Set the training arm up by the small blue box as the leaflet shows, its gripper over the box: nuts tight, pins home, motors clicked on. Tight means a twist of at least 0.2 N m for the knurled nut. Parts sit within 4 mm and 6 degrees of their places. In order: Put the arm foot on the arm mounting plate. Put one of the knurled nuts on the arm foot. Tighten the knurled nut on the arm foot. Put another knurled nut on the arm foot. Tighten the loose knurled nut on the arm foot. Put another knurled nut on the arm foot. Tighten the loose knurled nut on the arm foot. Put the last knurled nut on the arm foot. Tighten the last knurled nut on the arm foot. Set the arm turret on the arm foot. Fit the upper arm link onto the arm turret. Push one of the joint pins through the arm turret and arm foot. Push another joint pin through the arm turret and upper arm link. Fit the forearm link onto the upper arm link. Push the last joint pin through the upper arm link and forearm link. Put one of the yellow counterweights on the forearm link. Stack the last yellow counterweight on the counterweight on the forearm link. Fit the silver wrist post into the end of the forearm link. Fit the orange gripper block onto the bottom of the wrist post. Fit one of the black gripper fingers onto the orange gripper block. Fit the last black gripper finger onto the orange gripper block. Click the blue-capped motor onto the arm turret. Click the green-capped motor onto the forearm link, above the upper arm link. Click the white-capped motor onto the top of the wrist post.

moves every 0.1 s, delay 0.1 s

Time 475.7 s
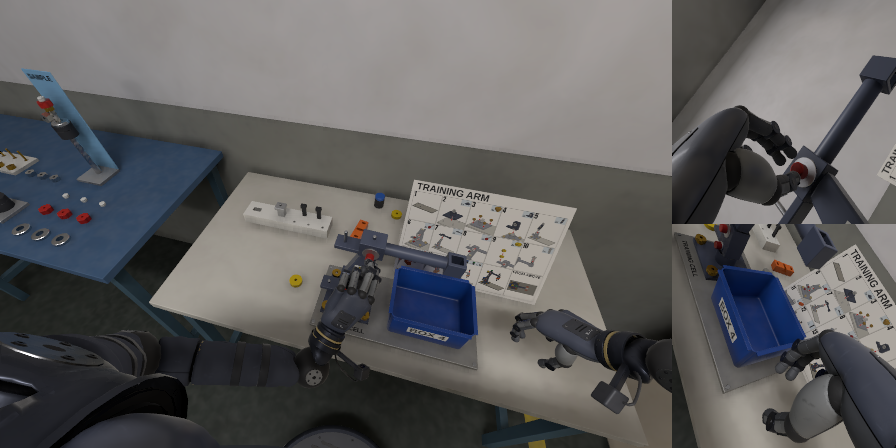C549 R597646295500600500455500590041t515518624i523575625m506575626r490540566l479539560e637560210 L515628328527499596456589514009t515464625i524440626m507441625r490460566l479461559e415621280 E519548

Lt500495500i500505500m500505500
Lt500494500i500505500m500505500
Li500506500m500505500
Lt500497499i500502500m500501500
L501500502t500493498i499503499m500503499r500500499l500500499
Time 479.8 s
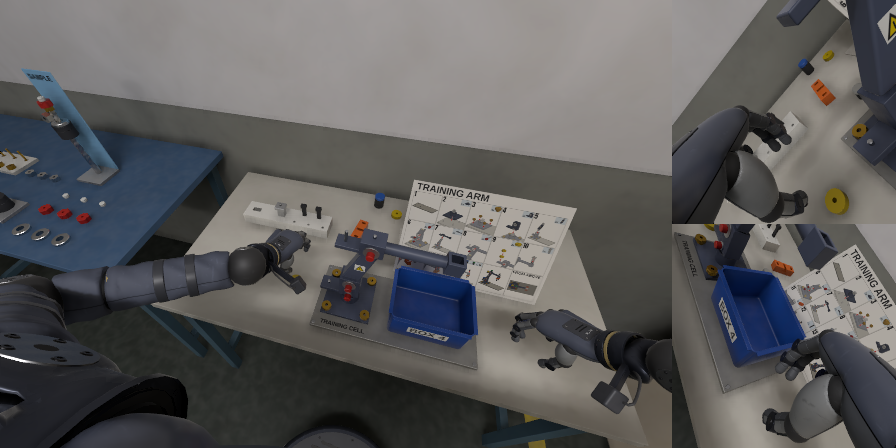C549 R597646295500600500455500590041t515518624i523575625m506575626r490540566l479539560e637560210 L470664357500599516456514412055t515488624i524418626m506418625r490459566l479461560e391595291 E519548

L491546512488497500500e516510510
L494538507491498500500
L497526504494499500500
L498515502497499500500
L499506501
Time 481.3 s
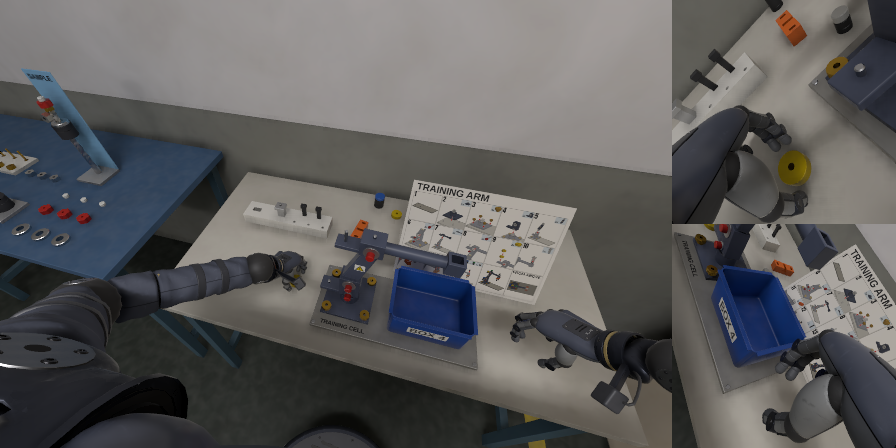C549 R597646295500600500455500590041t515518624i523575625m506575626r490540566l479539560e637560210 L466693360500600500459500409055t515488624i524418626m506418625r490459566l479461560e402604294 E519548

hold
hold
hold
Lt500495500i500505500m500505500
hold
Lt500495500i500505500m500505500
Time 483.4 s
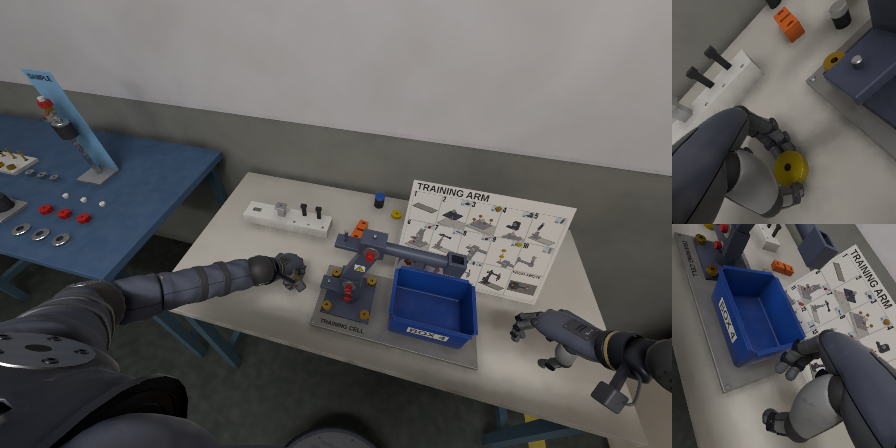C549 R597646295500600500455500590041t515518624i523575625m506575626r490540566l479539560e637560210 L466694360500600500459500409032t515479624i524432626m507431625r490460560l479461555e402605293 E519548

L501481500r500499497l500499498
L501466500l500499498
L502452499
L505443499t503471491r500499498l500499499e483472509
L506439498
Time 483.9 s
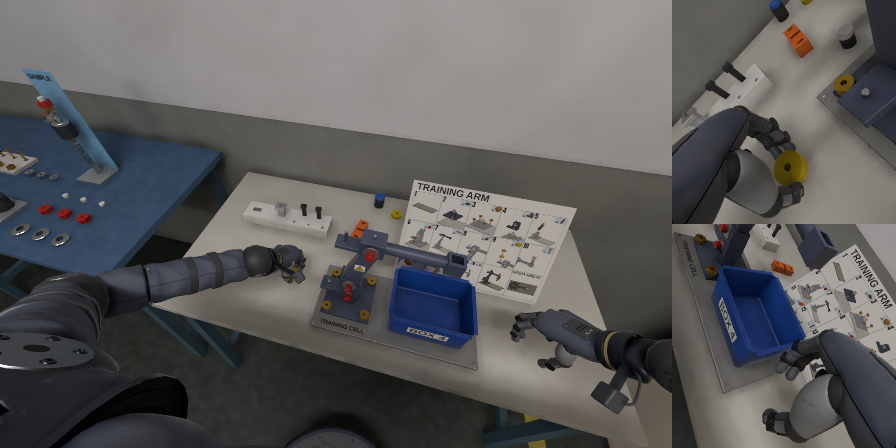C549 R597646295500600500455500590041t515518624i523575625m506575626r490540566l479539560e637560210 L468673359500600501459501409032t515478624i525432626m506431625r490459557l478460552e395596295 E519548

L508437498
L510437497499500501500
L512437496
L514437495
L518438495
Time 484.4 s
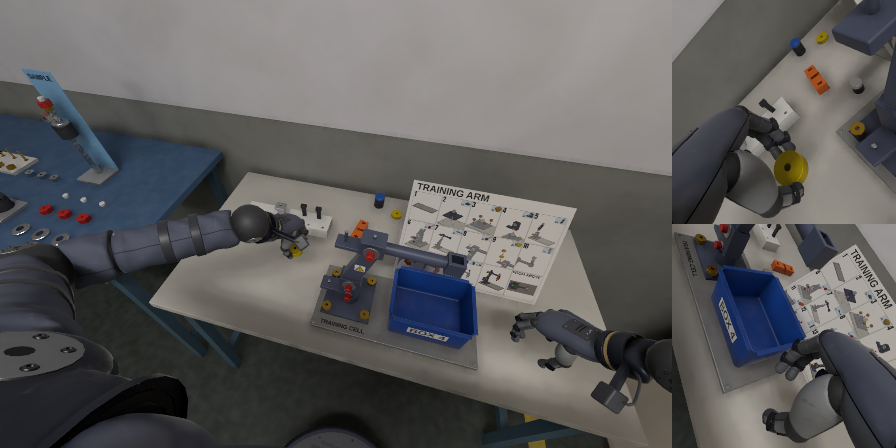C549 R597647295500600500455500590041t515518624i523575625m506575626r490540566l479539560e637560210 L473643358499600500459500409032t515478624i525432626m506431625r490458556l478459552e391584300 E519548

L522440494
L529445491500501501500e520493524
L537450488e531496529
L543463486e540501530
L546480485499500501500
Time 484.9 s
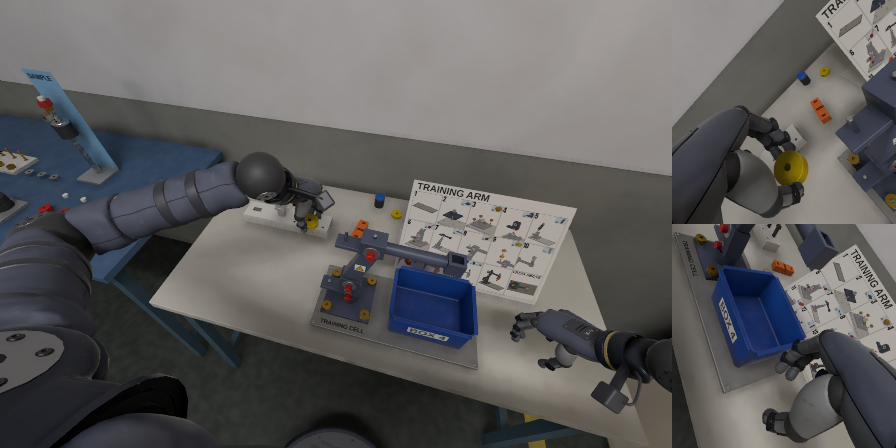C549 R597646295500600500455500590041t515518624i523575625m506575626r490540566l479539560e637560210 L491612352498600501458500409032t515478624i525432626m506431625r490458556l478459552e404582313 E519548

L541495487
L529504491500500501500
L516507494
L506504497
hold
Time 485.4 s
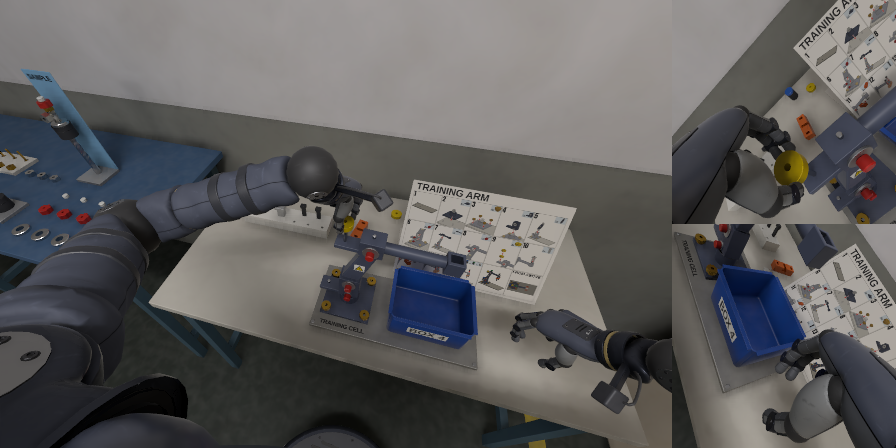C549 R597646295500600500455500590041t515518624i523575625m506575626r490540566l479539560e637560210 L504612348497600500458499409032t515478624i525432626m506431625r490458556l478459552e417586319 E519548

hold
hold
L500505501500500499500
L500510502499500498500t504471491r499499499l500499499
L500510501
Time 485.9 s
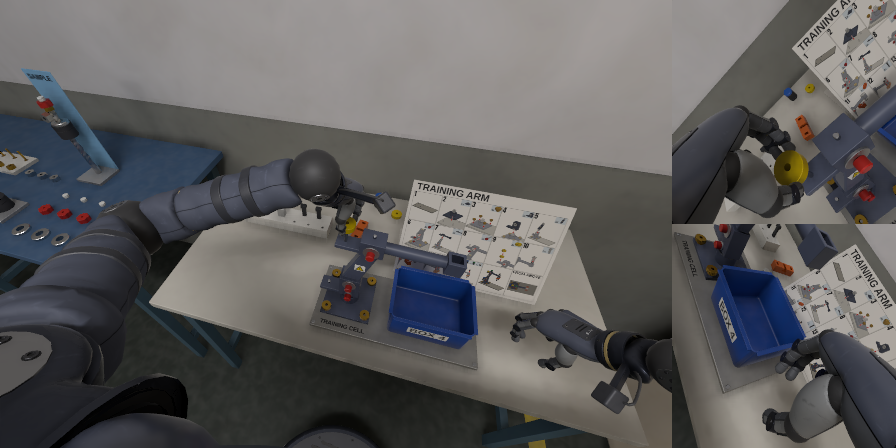C549 R597646295500600500455500590041t515518624i523575625m506575626r490540566l479539560e637560210 L504614348498600500458499409032t515478624i525432626m506431625r490458556l478459552e416587318 E519548

L500507500
L500506500
L500506500
hold
hold
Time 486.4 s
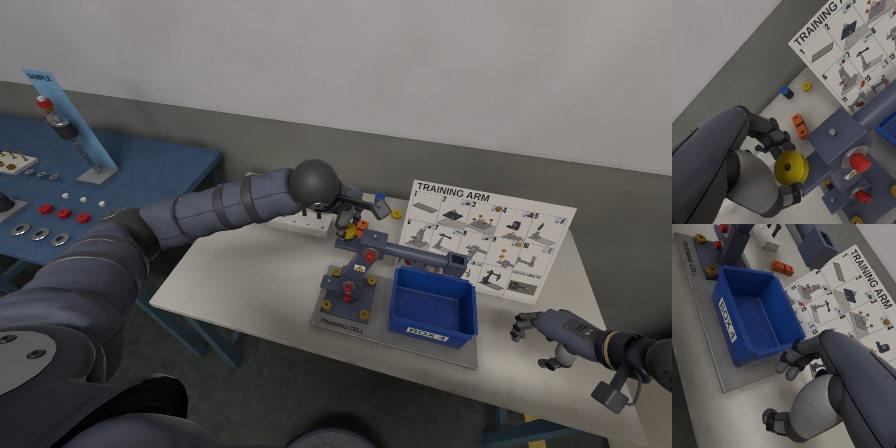C549 R597646295500600500455500590041t515518624i523575625m506575626r490540566l479539560e637560210 L504618348499600499458498409032t515478624i525432626m506431625r489457555l478458551e416588317 E519548

hold
L500509500
L499518500
L499517500
L499511500
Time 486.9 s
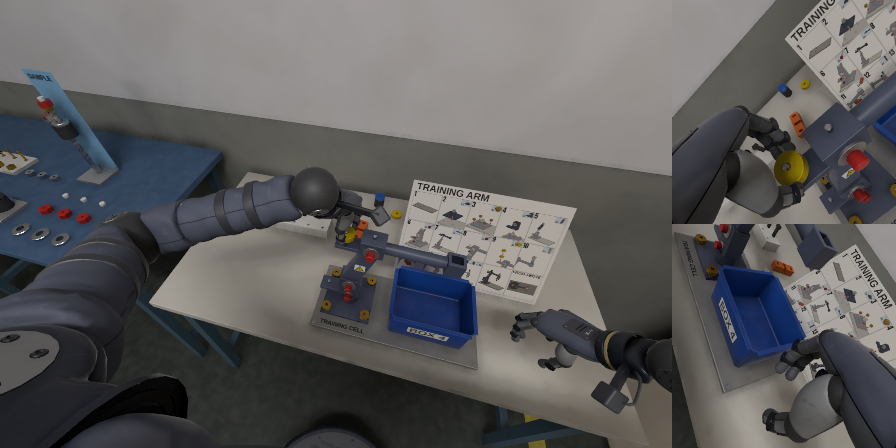C549 R597646295500600500455500590041t515518624i523575625m506575626r490540566l479539560e637560210 L504623349498600499458498409032t515478624i525432626m506431625r489457555l478458551e415590315 E519548

hold
L500502500
L500500500
hold
Lt503477494i498513497m500510497
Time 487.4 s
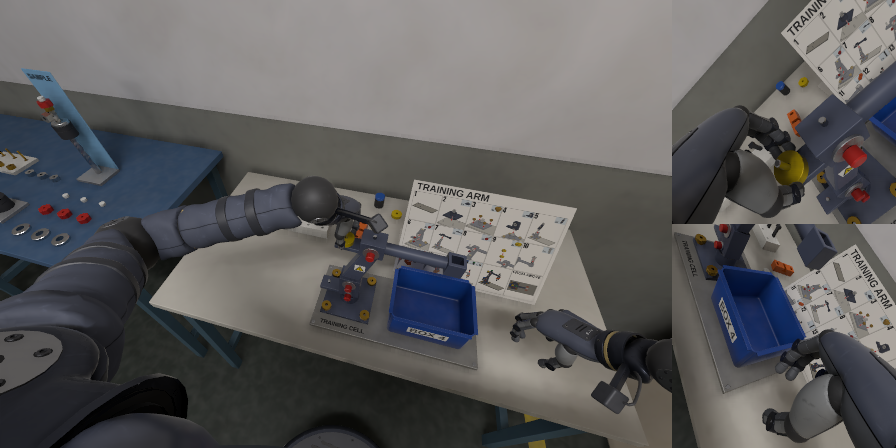C549 R597646295500600500455500590041t515518624i523575625m506575626r490540566l479539560e637560210 L504625349499600499458499409032t515479624i525432626m506432625r489457555l478458551e415591315 E519548

Lt501492499i499504499m500503499
Lt500501500i500499500m500499500
Lt500502500i500498500m500498500
Lt500503500i500497500m500497500
Lt500504500i500496500m500496500
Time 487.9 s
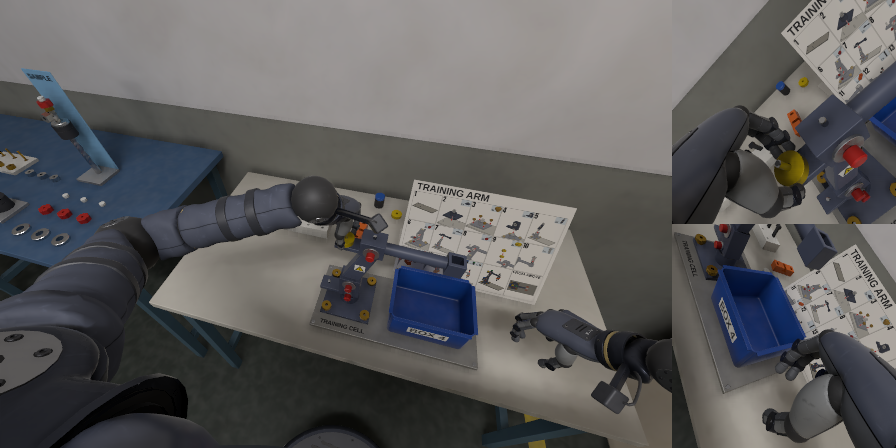C549 R597646295500600500455500590041t515518624i523575625m506575626r490540566l479539560e637560210 L504625349499600499458499409037t515482625i525429626m506429625r489457555l478458551e415591315 E519548

Lt500509500i500489500m500490500r500501504l501502504
Lt500506500i499491500l500501503
Lt500503500r500502507l501502506
Lr500501503
L500499500l500500503
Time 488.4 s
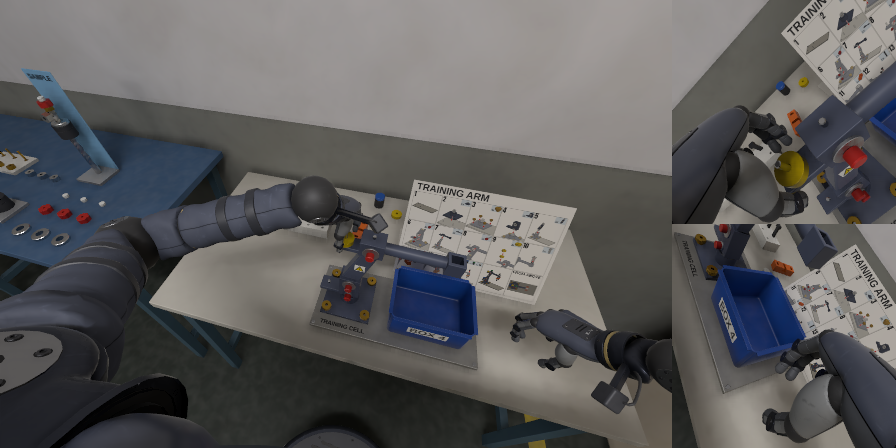C549 R597646295500600500455500590041t515518624i523575625m506575626r490540566l479539560e637560210 L504625349499600499458499409054t515488625i524419626m506419625r490459562l478460556e415591315 E519548

L500490500r500500502l500500502
L500480500t500499500
L500476499l501501502
L500478499r500500502l501500501
L500488499r500500502l501500501
